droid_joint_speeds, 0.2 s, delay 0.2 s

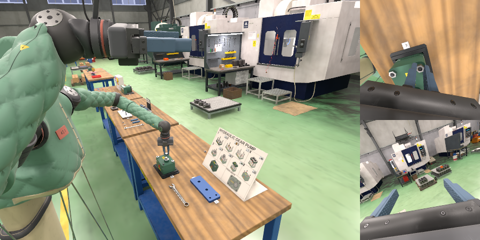R joints 50 79 -1 133 57 -69 -128, 600 -456 873, 100 3 -7, 2 -99 -11, 110. L joints 45 69 -71 115 -114 76 127, 601 406 99, 0 0 -100, 98 -18 0, 17. Torso joints 898. Base. Camera 539 -869 881, 12 91 -38, 99 -16 -5

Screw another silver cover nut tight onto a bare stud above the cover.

[-0.01, 0.00, 0.01, 0.00, 0.00, 0.01, 0.00, 0.00, 0.15, 0.02, -0.19, 0.00, 0.01, -0.07, -2.06, 0.88, 0.002, 0.000, 0.000, 0.00]
